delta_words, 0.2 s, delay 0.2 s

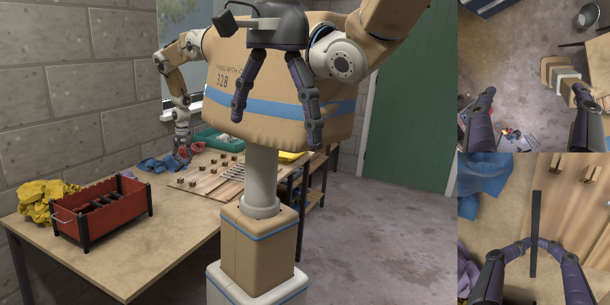R -209 577 1456, 0 100 1, 95 0 -31, 4, tips 0 -9 144, 0 12 146. L 58 113 427, 0 100 0, -59 0 80, 126, tips 0 75 146, 0 -74 147. Base. Camera 672, 0 34 94, 100 -1 0

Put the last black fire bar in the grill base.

R left 83 up 36 near 58 ccw 15 close 4t500535475i500450457 L right 0 B500500500
